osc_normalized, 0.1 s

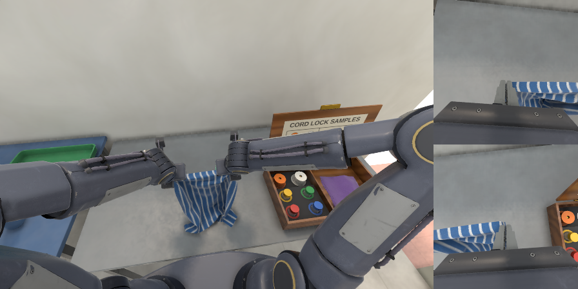R 414 -110 1002, 44 0 -90, 0 -100 0, 3. L 415 96 1002, 45 0 -90, 0 -100 0, 2. Base. Head -8 47. Camera 51 -12 1545, 67 -9 -73, -14 -99 0

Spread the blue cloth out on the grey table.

[0.101, 0.000, -0.098, 0.000, 0.000, 0.000, 1.00, 0.101, -0.002, -0.096, 0.000, 0.000, 0.000, 0.97, 0.000, 0.000, 0.000, 0.000, 0.000]
